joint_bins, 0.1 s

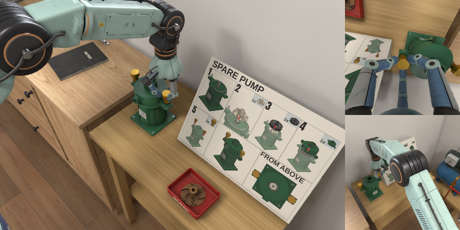R joints -7 43 61 -1 68 -76, 613 73 956, -1 0 -100, 12 99 0, 23, tips 0 -19 146, 18 9 146, -17 11 146. Torso joints 257. Camera 274 -510 1625, 34 56 -75, 84 -54 -2

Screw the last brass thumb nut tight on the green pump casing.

128 128 128 129 128 173 16 128 128 128 128 128 128 128 128 128 128
